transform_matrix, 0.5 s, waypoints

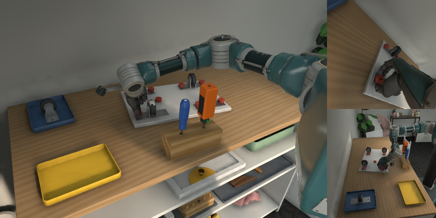R 609 -255 39, -18 -11 -98, 56 -83 -1, 30, tips 16 25 124, 24 69 125, 5 69 125, -9 40 64, -21 39 57. Base. Camera 232 443 557, 30 -79 -54, -93 -37 3
matrix: 0.811 0.557 -0.179 0.609 0.545 -0.831 -0.112 -0.255 -0.211 -0.007 -0.977 0.039; gripper: 0.030; thumb: 0.016 0.025 0.124; index: 0.024 0.069 0.125; middle: 0.005 0.069 0.125; ring: -0.009 0.040 0.064; little: -0.021 0.039 0.057
base: 0.000 0.000 0.000

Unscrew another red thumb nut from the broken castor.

matrix: 0.797 0.577 -0.179 0.608 0.563 -0.817 -0.123 -0.256 -0.217 -0.003 -0.976 0.040; gripper: 0.005; thumb: 0.017 0.047 0.118; index: 0.022 0.058 0.123; middle: 0.006 0.057 0.121; ring: -0.010 0.040 0.064
